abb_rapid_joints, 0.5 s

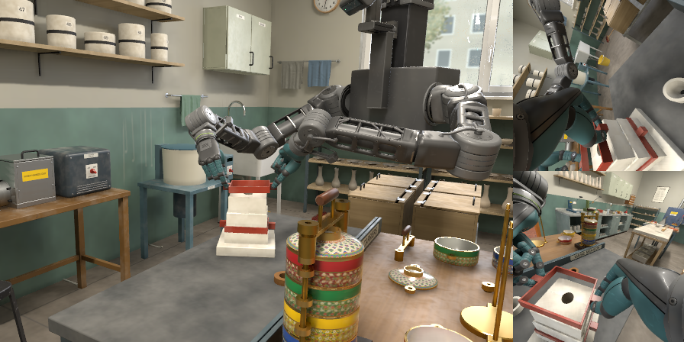R joints 53 24 -35 72 79 -81 -15, 618 -105 186, -30 29 -91, 65 76 3, 2, tips 15 35 124, 16 59 125, 7 45 63, -10 43 56. L joints 66 35 -70 98 104 -59 -90, 509 -17 191, 40 -39 -83, 65 76 -4, 2, tips 15 -35 124, 16 -59 125, 7 -45 63, -10 -43 56. Torso joints 370. Base. Camera 1221 845 424, -59 -79 -18, -80 59 3
T_ROB_R: MoveAbsJ [53.3,23.6,-34.7,71.6,79.4,-81.2,-15.4], vmax, fine, tool0;
T_ROB_R: g_MoveTo 2.1;
T_ROB_R: Set_thumb [15.0,35.2,124.3];
T_ROB_R: Set_index [15.9,59.1,124.9];
T_ROB_R: Set_middle [6.6,45.5,62.8];
T_ROB_R: Set_ring [-10.0,42.9,55.6];
T_ROB_L: MoveAbsJ [66.2,35.2,-70.2,98.5,104.2,-58.8,-90.3], vmax, fine, tool0;
T_ROB_L: g_MoveTo 1.9;
T_ROB_L: Set_thumb [15.1,-34.9,124.4];
T_ROB_L: Set_index [15.7,-58.7,125.3];
T_ROB_L: Set_middle [6.8,-45.0,63.0];
T_ROB_L: Set_ring [-10.1,-42.7,55.7];
Set_torso [369.5];
Set_base [0.0,0.0,0.0];

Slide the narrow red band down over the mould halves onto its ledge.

T_ROB_R: MoveAbsJ [51.8,24.3,-35.3,72.6,77.5,-79.3,-15.4], vmax, fine, tool0;
T_ROB_R: g_MoveTo 0.0;
T_ROB_R: Set_thumb [17.3,47.1,120.3];
T_ROB_R: Set_index [17.7,47.9,120.9];
T_ROB_R: Set_middle [6.5,44.7,63.6];
T_ROB_R: Set_ring [-9.9,42.9,55.6];
T_ROB_L: MoveAbsJ [63.1,35.1,-70.0,97.3,104.1,-56.7,-94.5], vmax, fine, tool0;
T_ROB_L: g_MoveTo 0.1;
T_ROB_L: Set_thumb [15.8,-48.4,119.8];
T_ROB_L: Set_index [17.6,-46.2,120.8];
T_ROB_L: Set_middle [6.8,-45.1,63.0];
T_ROB_L: Set_ring [-10.1,-41.9,56.1];
Set_base [-0.1,-0.1,0.0];
